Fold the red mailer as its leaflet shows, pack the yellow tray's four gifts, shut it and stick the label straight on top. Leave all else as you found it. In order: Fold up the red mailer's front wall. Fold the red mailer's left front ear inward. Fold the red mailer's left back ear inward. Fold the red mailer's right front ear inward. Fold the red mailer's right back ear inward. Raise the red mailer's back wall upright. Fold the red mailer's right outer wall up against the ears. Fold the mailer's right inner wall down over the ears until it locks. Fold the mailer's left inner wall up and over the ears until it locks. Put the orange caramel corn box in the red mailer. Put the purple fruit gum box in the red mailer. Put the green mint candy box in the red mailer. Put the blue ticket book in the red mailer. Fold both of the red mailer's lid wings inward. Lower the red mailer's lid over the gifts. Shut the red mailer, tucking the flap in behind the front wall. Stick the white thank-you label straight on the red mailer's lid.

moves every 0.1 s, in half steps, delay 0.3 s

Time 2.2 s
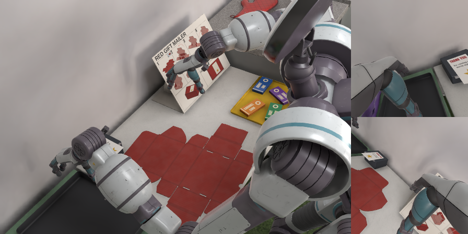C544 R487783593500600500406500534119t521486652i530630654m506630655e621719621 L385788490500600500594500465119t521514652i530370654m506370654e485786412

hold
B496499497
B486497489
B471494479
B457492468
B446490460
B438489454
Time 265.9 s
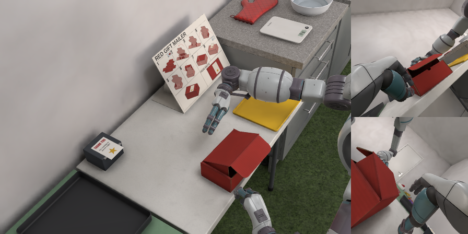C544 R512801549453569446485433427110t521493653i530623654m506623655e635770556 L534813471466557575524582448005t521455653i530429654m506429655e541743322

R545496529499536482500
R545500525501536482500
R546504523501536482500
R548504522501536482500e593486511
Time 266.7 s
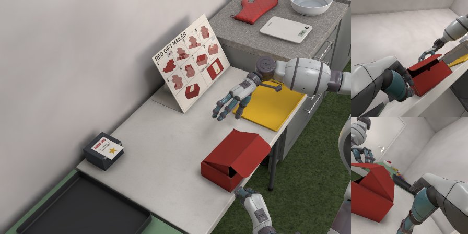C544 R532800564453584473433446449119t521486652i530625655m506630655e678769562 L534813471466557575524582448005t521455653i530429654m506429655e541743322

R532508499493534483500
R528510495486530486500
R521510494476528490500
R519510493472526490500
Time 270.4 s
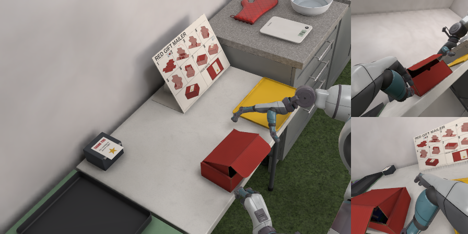C544 R554812550451564441424500564119t521455630i530660630m505660632e709779530 L534813471466557574524582448005t521455653i530429654m506429655e541743322

R468532463
R472524464t500501501i500499501m500499501
R477518471t500505504i500496505m500495505
R480514477502500500500t500508509i500492508m500492508
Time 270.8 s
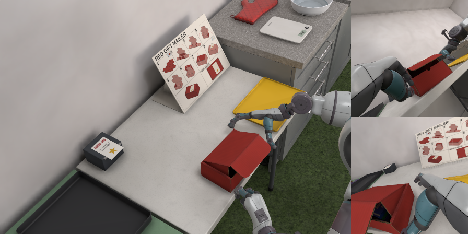C544 R548819543451564441423500564119t521455630i530660630m505660632e703783525 L534813471466557574524582448005t521455653i530429654m506429655e541743322

R488506488t501503504i500490509m500490509
R497502494t501497497i500489509m500489509
R503496504i500489508m500489508
R505496503t500497496i500501499m500489508
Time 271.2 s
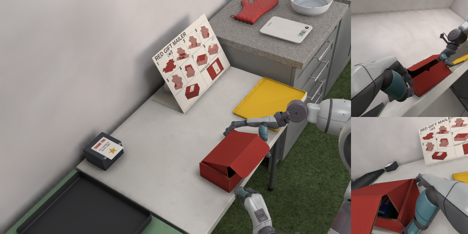C544 R544822538451564441423500564119t521459633i530656635m505656636e700785522 L534813471466557574524582448005t521455653i530429654m506429655e541743322

R505494505m500489507
R505496503m500489506
R503494504t500505504i500492505m500500499
R503496504t500511508i500484508m500500498
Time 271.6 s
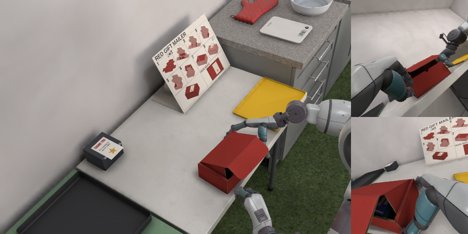C544 R544822538451564442423500564119t522456631i530647642m505640649e700785521 L534813471466557574524582448005t521455653i530429654m506429655e541743322

R503496504t500518512i500480509m500496499
R503498504t500518511i500483507m500492502
R503498504t500515506i500488505m500493502
R502498502t500514506i500487505m500492503
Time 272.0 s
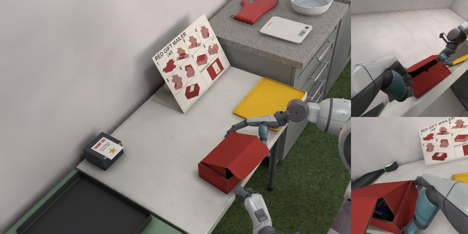C544 R545821539451564442424500564119t522463636i530638647m505636650e701785522 L534813471466557574524582448005t521455653i530429654m506429655e541743322

R502498502t500516507i500486505m500492503
Rt500516506i500484505m500491503 L500498500
Ri500483505 L504480501498490498500
Rm500490502 L509454507495480495500
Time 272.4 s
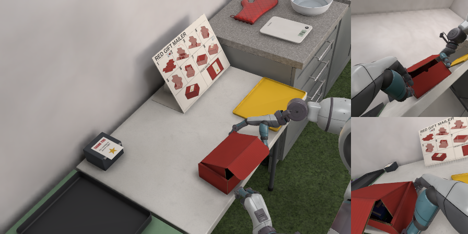C544 R545820539451564442424500564119t522474644i530632650m506630652e701785522 L534813471466557574524582448005t521455653i530429654m506429655e541743322

R493498505 L516434514491470493500
R486498510500500500500 L518426521489464494500
R469500523500496500500t498513503i500481505 L525432542487464492500e539560528
R457500531500494500500e451502534 L530442570486468488500e538590561
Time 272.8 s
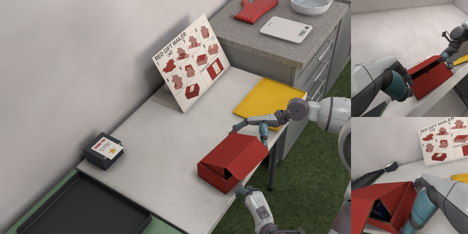C544 R545820540451564441423500564119t523476647i530633650m506631654e701785523 L534809471462559571528581448005t521455653i530429654m506429655e543743320

R446498539500494500500e440502540 L534456596486472486500e542616594
R446500539500494500500e439502536 L536468608483476485500e548626622
R457498533502494500500 L532482608486480488500e549618636
R469498523 L525496605490484489500e546600634
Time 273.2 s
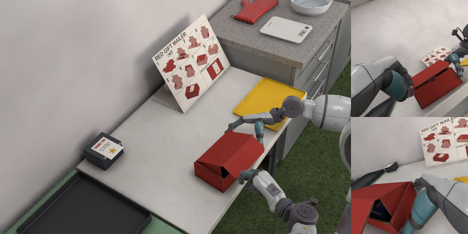C544 R539820544453564440421500562119t523476647i530633651m506631654e692785529 L539795481451569554547573450005t521455653i530429654m506429655e553760330

R484498511 L516510595495486493500e540576619
L509514582497490494500e531556602
Rt500516504i500484505 L506514564497492496500e523538579
R502504498500500500500t500496501i500511499m500509499 L504512550498494498500
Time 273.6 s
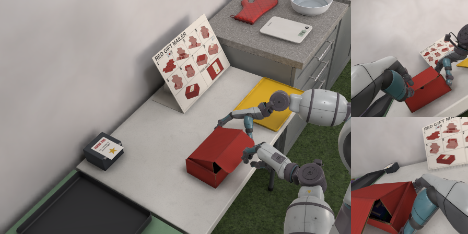C544 R531820550455565438419500559119t522476647i530633651m506631654e685785534 L545792499451576542559565451005t521455653i530429654m506429655e560777350

Rt500497502 L503504530
Ri500513497
Rt501500500 L500502500
Ri500502499
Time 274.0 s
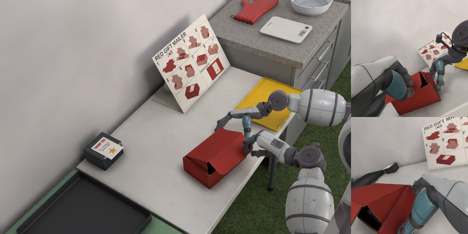C544 R530820550455565438419500559111t521490651i530619656m506623655e684785534 L546795513450579537563562454005t521455653i530429654m506429655e566786368

Rt500499500
R500500500
hold
R500498498
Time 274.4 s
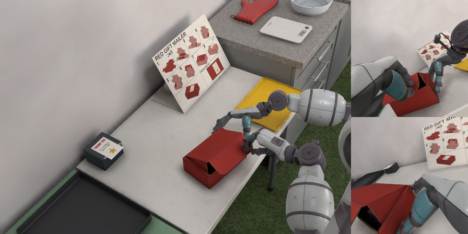C544 R530820550455565438419500559119t522486652i530629654m506631654e684785534 L547795515450579537564562454005t521455653i530429654m506429655e566787370

hold
hold
hold
R506488513498498498500 L499498492500506500500
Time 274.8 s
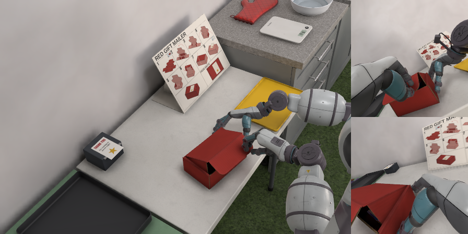C544 R530820550455564438419500559119t521485651i529626655m506631654e684785534 L547795515450579537563562454005t521455653i530429654m506429655e566787370

R510476523495496495500 L500496486500516500500
R504460522488490486500 L495498481500524500500
R490458504480484477500t500502501i501500500m500498501 L493502481500528498500
R481456495480484475500t500505501i500499500m500495500 L492504487500520498500
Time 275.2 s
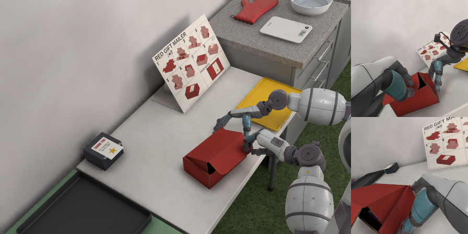C544 R531819552456564437419501558119t521485651i529626655m506631654e685784535 L547795514451579538562562452005t521455653i530429654m506429655e566786369

R477462485482486477500t500505502m500495500
R480472479490490486500t500505501i500501500m500498500 L502500500500502500500
R482480475t500512503i500496500m500496500 L502498500
R488498474498498498500t500501500i500504498m500499500
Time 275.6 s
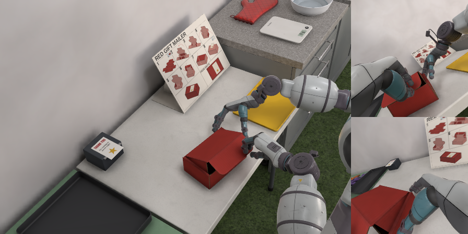C544 R530811551471561426415520550117t521488652i530622656m506628654e679780546 L546796511458579544555561443005t521455653i530429654m506429655e557779359

R491508481t500504501i500503499m500498500
R496518488t500495499i501510497m500501500
R501522494i501508497
Rt500496499i500506498
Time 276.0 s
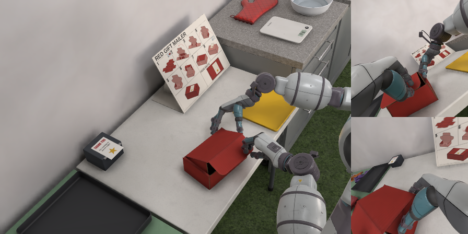C544 R527808547476559423415526546106t522495654i529618657m506625654e673779548 L546795511458579545554562443005t521455653i530429654m506429655e556779359

R502508498t499498499
hold
Rt497499499
hold
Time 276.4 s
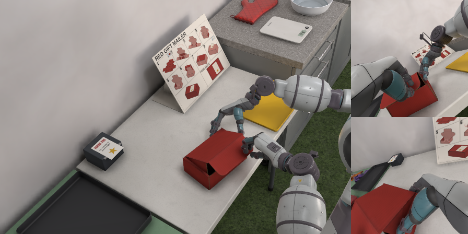C544 R527811546477559423415526546112t523491653i530621656m506625654e672780547 L546795511458579545554562443005t521455653i530429654m506429655e556779359

Rt496499500 L500506500
R502506498t496500500 L498516500500502500500
R502508498 L494526503e494496499
Rt495501500 L491530508
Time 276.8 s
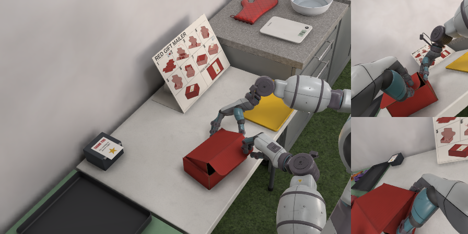C544 R527811546477559423415526546112t523490653i529620656m506625654e672780547 L546796511458579545554561443005t521455653i530429654m506429655e556779359

L490530512
Rt494502500 L488528514
L484518515
Rt493502500 L483506517
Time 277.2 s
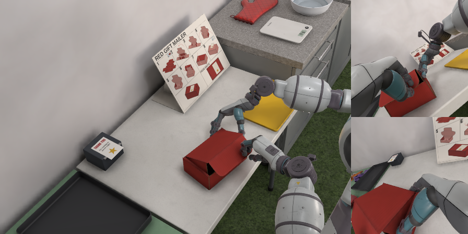C544 R527811546477559423415526546113t524489653i529620656m506625654e672780547 L545801512458579545554562442005t521455653i530429655m506429655e556779359

Rt493503500 L483494517i499499500
Rt493503500 L481484519
Rt493503500 L479478522e477498522
Rt492503500 L478478524i500497501
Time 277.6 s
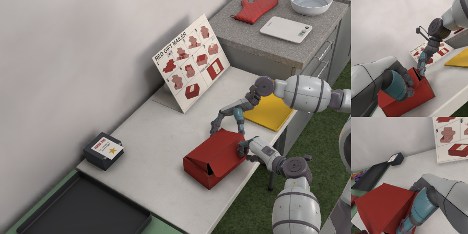C544 R527811546477559422415527545113t523489653i529620656m506625654e672780547 L542804515458579545554561442005t521455653i530430654m506429655e556780361

R500506498i501506498 L477484522m500499500
Ri501506497 L479494520i501496502
Rt492504500i501507497 L485500517m499497500
Ri501506497 Li501495502m499496501
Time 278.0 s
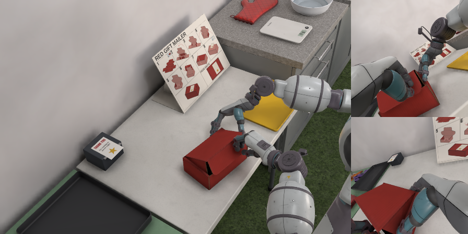C544 R527811546477559422415527546113t523489653i529621656m506625654e672780547 L538799520458579545554561442004t521455653i529431654m506431654e552780366

Rt492503500i501504497
Rt492503500i501504497 L495504505i500493502m500494502
Ri501502498 Li500492502m500495502
Ri500499500 Lm500495502
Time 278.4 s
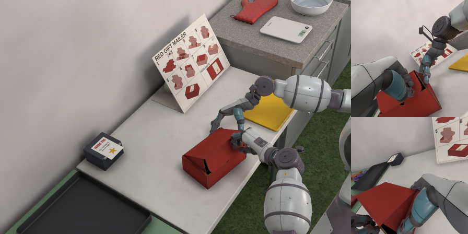C544 R527811546477559423415527546115t522491653i530627654m506626654e672780547 L536799521458579545554562443003t521455653i530432654m506431653e551780367

Ri500497502 L495496505m500497502
Rt498508502i499504499m500497501 L493488507
Rt500508502 L490482512
Rt500510501i500501500m500494500 L488484514m500500501
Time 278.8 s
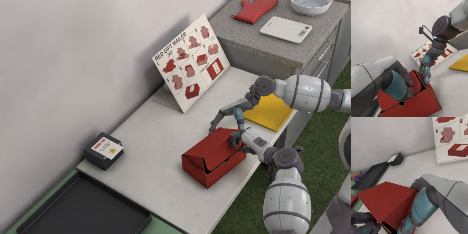C544 R527811546477559423415527546116t521491653i530628653m506626654e672780547 L536798521458579545554562443007t521455653i530427655m506427655e551780368

Ri500498501 L486488514i500498500
L488494512m500501500
L491500510
Li500498501
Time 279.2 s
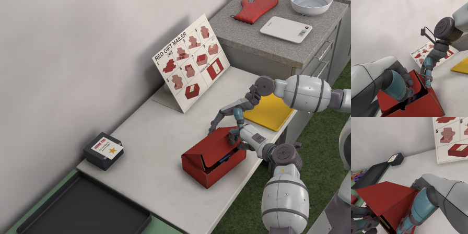C544 R527811546477559423415526546115t524493654i530631652m506626654e672780547 L534795523458579545554562442007t521455653i530427655m506427656e550780369

Lm500499500
Lm500498500
hold
Rt497507501 Li501498501
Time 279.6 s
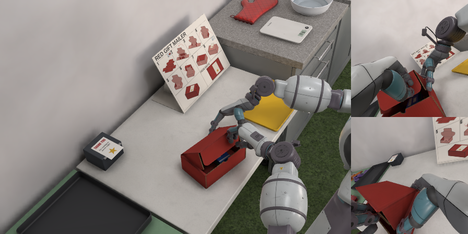C544 R527811546476559423415526546114t525494653i530630653m505626654e672780547 L533794524458579545554562443006t521455653i530428655m506429655e549780371

Rt497505501i500501500m500495501 L498506502
Rt497504501 L502512498500506498500e487490492
Ri500502499 L505522493500510498500i500499500
Rt497504500 L506530489
Rt497505501 L510534486498504500500
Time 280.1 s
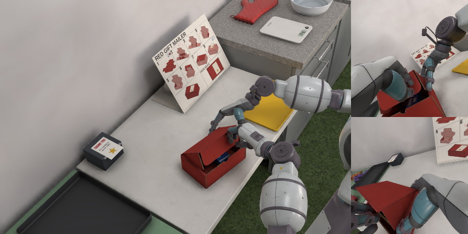C544 R527811546476559423415526546114t525493653i530630653m505626654e672780547 L533794524458579545554562443006t521455653i530428655m506429654e549780371

Rt497507501i500499501 L510534488i500501500
Rt497506501i500499500 L509530490
L514514484
Rt496504500i500500499 L518490475e500492478
